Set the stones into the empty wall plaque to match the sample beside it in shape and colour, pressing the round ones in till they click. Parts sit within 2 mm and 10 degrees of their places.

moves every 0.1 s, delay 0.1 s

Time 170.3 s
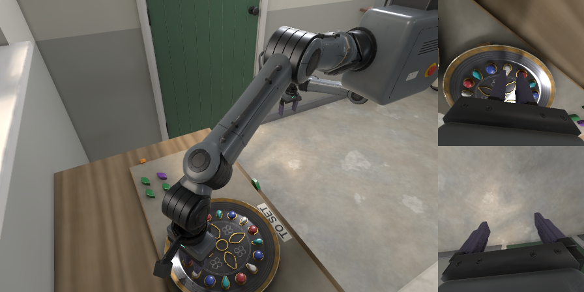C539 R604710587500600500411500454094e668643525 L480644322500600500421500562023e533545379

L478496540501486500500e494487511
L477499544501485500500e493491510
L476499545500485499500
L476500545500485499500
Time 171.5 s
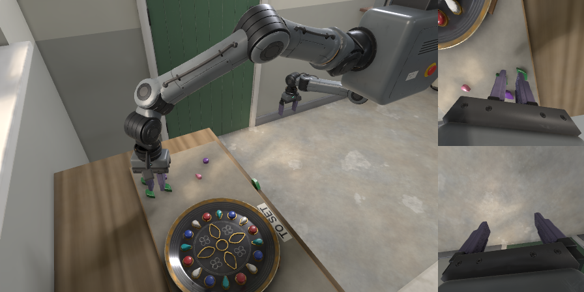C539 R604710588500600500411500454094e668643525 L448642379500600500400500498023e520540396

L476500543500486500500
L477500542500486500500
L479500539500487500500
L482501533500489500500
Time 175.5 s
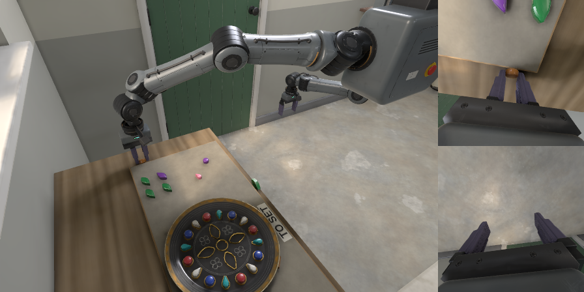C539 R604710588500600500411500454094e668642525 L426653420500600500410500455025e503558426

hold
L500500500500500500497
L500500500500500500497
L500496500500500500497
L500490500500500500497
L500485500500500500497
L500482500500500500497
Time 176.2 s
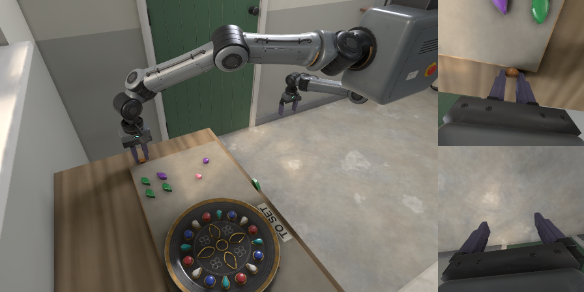C539 R604710588500600500411500454094e668642525 L426652420500600500411500455025e503557426

L499486500500500500497
L500494500500500500497
L501499500500500500497
L500500500500500499497
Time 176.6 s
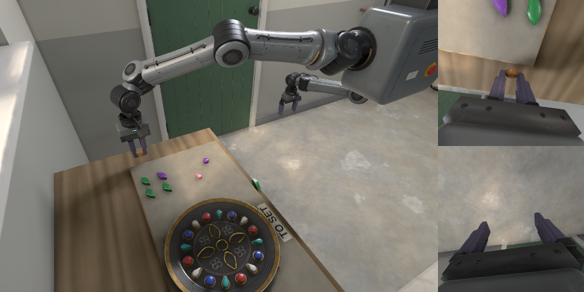C539 R603710588500600500411500454094e668642525 L426646420499600500411500455025e504554426

L500500500500500499497
L500500500500500500497
L500500500500500500497
L500500500500500500497
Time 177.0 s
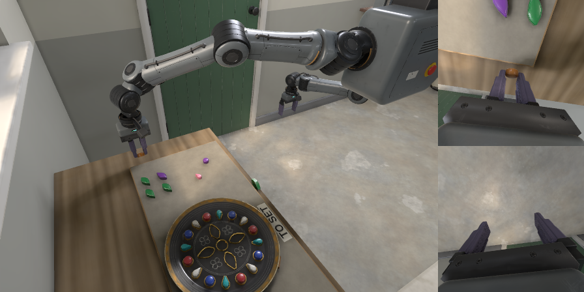C539 R603710588500600500411500454094e668642525 L426646420500600500411500455025e504554426

L500500501500500500497
L502497499501501501497
L504492496503502502497
L506491493503502502500
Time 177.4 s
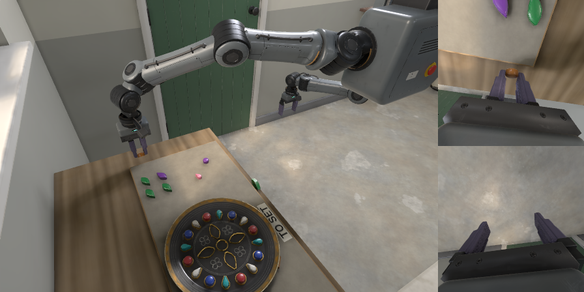C539 R604710588500600500411500454094e668642525 L426645420499600501410500456025e504553425

L509495492503502501500
L510497493503502501500
L510497494503502501500
L510497494503502501500
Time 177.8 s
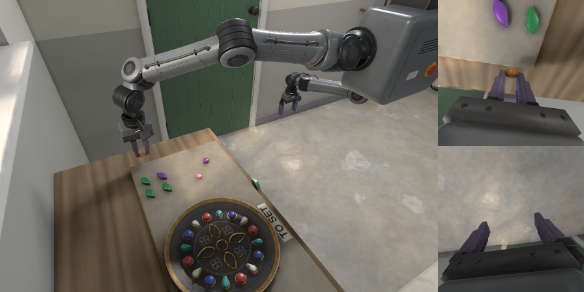C539 R603710588500600500411500454094e668642525 L430643417497600506409499459025e507551415

L510497493504503501500
L512499493504503501500
L513499492504502502500
L512499491504502502500e515486479
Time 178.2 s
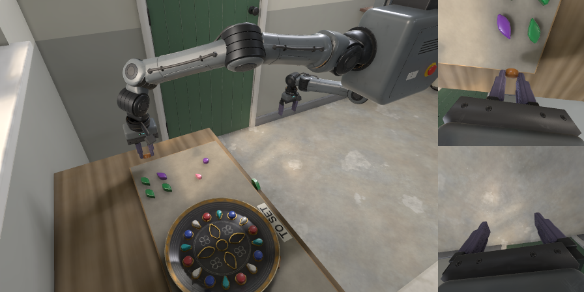C539 R603710588500600500411500454094e668642525 L434642414495599511407500462025e511550405

L512499490504503501497e514484484
L513499490505503501497e514485485
L521499484508505503497
L533499475511507504497
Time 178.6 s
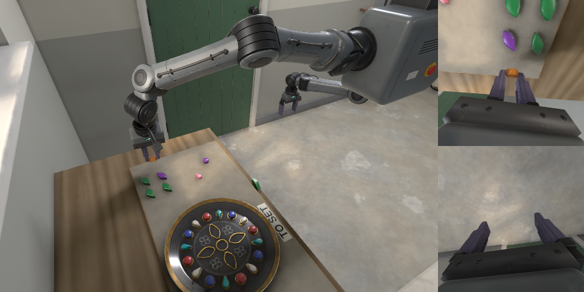C539 R603710588500600500411500454094e668643525 L440642410493598518406500466025e517544397

L540500470514508503497
L541501470515508503497
L540501472514508503497
L538502473514508503497
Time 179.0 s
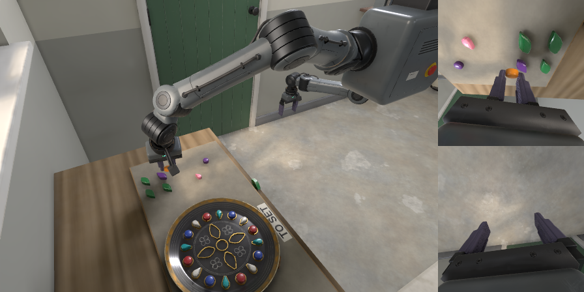C539 R604710587500600500411500454094e668643525 L456642398491592537403500477025e533540381

L533505476513508502497
L527509480510507501497
L518510486507505501497
L510510492505503501497
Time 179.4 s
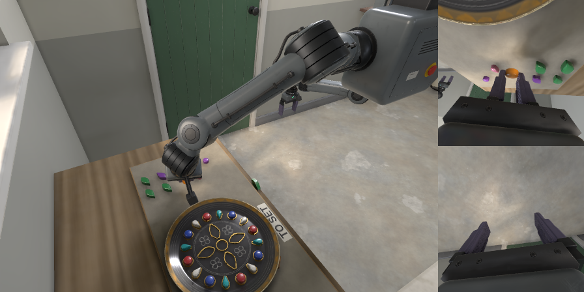C539 R604710588500600500411500454094e668643525 L471644387494584554401500488025e543543372

L504510497503501500500
L501510499
L500508500
L500505500
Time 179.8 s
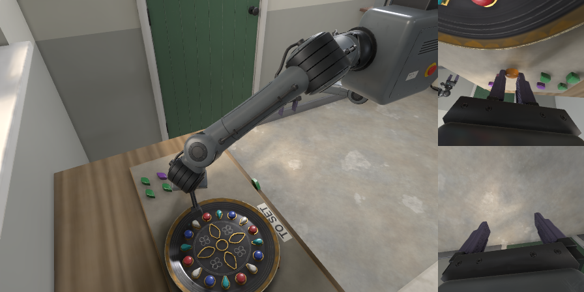C539 R604710588500600500411500454094e668643525 L474649385495581559400500491025e543547371

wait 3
L500500500500500500510
L500500500500500500509
hold
hold
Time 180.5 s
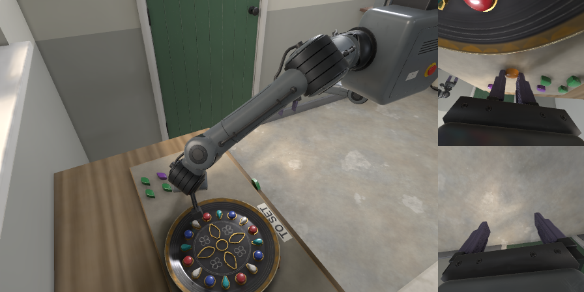C539 R604710588500600500411500454094e668643525 L474650385495581559400500491025e543548371

hold
hold
L500497500
L500488500
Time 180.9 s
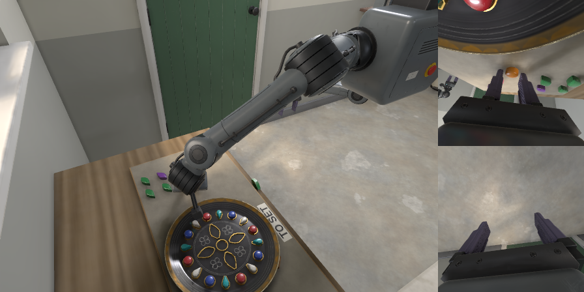C539 R604710588500600500411500454094e668643525 L474650385494581559400500491034e543548371

L500482500498500500500
L500485500492500499500
L500490499486500499500
L500491498482500499500
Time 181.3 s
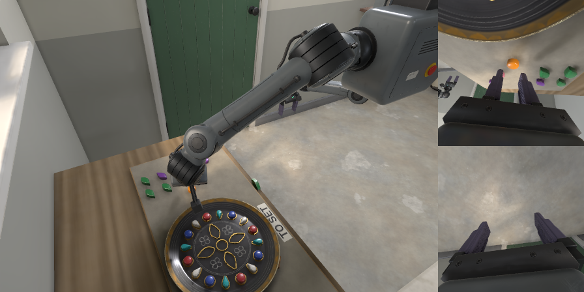C539 R604710587500600500411500454094e668643525 L474644385495584554400500491034e544542372

L500493496479500498500
L501501495478500497500
L501508496479500498500
L501510498481501498500
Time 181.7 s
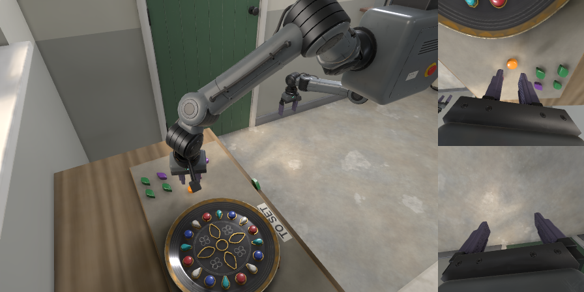C539 R604710588500600500411500454094e668643525 L474642383497596526400500491034e541530380

L501508499484500498500
L500506499489500499500
L500504499493500500500
L500501500497500500500
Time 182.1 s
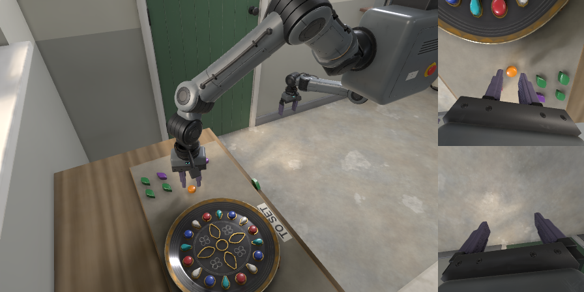C539 R603710588500600500411500454094e668643525 L474646383500600503400500491034e535527387

L500500500
hold
hold
L499507500
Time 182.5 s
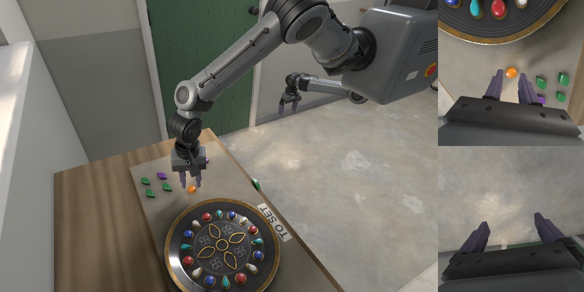C539 R604710588500600500411500454094e668643525 L474646383500600500400500491034e534527388

L499514501
L500514501
L500509500
hold
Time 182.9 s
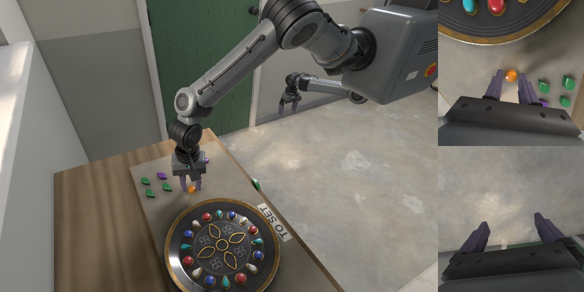C539 R604710588500600500411500454094e668643525 L474651383500600501400500491034e532529388

L500501500
hold
hold
L500500500500500500488
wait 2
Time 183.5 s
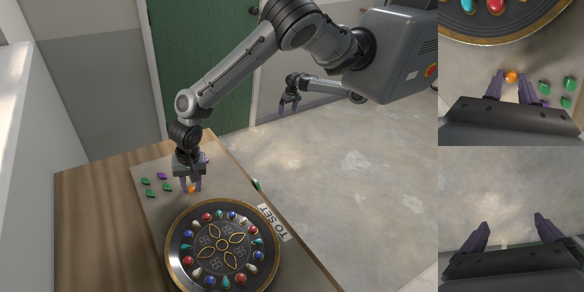C539 R604710588500600500411500454094e668643525 L474651383500600500400500491034e532530388

hold
hold
hold
L500496500
L500489500
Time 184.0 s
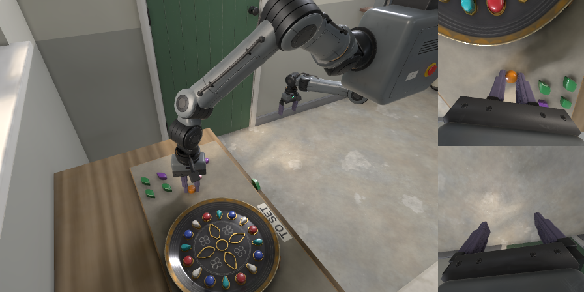C539 R604710588500600500411500454094e668643525 L474651383500600500400500491025e532530388

L502484496500501500500
L505481489500504500500
L510483480500506500500
L515488469500508500500
